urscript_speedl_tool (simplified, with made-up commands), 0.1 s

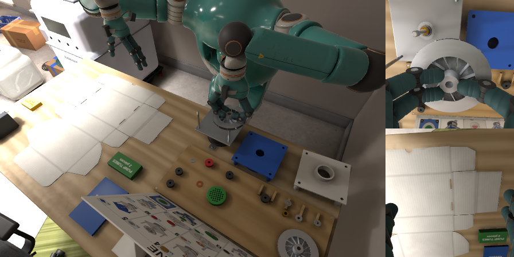R -262 449 709, 0 100 0, 83 0 -56, 126, tips 0 -75 146, 12 74 147, -12 74 147. L 72 496 456, 0 100 -1, 83 -1 -55, 13, tips 0 17 129, 12 -14 131, -12 -13 131. Base. Camera 1406, -5 77 64, 100 7 0

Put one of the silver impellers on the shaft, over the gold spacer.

right: speedl(in_tool([0.000, 0.000, 0.000, 0.00, 0.00, 0.00]), a=5)
right: rq_move(0)
right: set_thumb([0.000, 0.000, 0.000])
right: set_index([0.000, 0.000, 0.000])
right: set_middle([0.000, 0.000, 0.000])
left: speedl(in_tool([0.141, -0.134, 0.002, 0.00, 0.00, 0.00]), a=5)
left: rq_move(255)
left: set_thumb([0.000, 0.000, 0.000])
left: set_index([0.000, 0.000, 0.000])
left: set_middle([0.000, 0.000, 0.000])
set_base([0.000, 0.000, 0.00])
